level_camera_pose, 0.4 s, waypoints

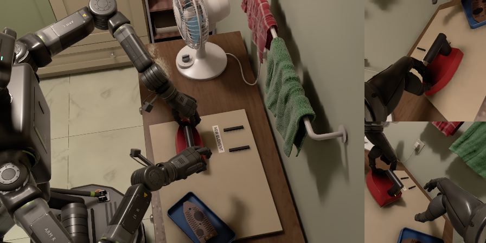R -36 1185 672, 30 92 24, 72 -38 58, 80, tips 15 -1 125, 24 94 125, 6 94 125, -10 40 66, -22 39 59. L -70 1268 886, -1 100 0, -93 -1 36, 23, tips 14 -28 124, 24 -66 125, 6 -66 125, -10 -42 58, -21 -41 53. Camera 1343, -5 82 58, 100 6 0
R491796418530592524572462558080t500500500i500500500m500500500r500500500l500500500 L482817471499600500407499536023t500500500i500500500m500500500r500500500l500500500

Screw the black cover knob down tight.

L483816471500600501412500452033t501506500i499495500m500495500r500500503l500501504
